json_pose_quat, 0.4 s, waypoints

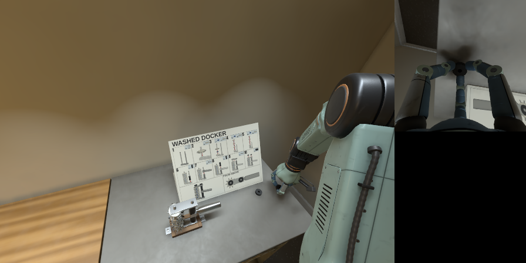R 299 -297 893, 0 0 -100, 28 96 0, 23, tips 0 -20 146, 16 10 145, -17 10 146. Base. Camera 55 183 1534, 74 -24 -63, -30 -95 0
{"arm": {"position": [0.299, -0.297, 0.893], "rotation": [0.002, -0.142, -0.990, -0.001], "gripper": 0.023, "thumb": [0.000, -0.020, 0.146], "index": [0.016, 0.010, 0.145], "middle": [-0.017, 0.010, 0.146]}, "base": [0.000, 0.000, 0.000]}

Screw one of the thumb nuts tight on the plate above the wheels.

{"arm": {"position": [0.297, -0.203, 0.948], "rotation": [0.001, 0.075, -0.997, -0.004], "gripper": 0.008, "thumb": [0.000, -0.005, 0.139], "index": [-0.001, 0.000, 0.135], "middle": [0.001, -0.001, 0.136]}}
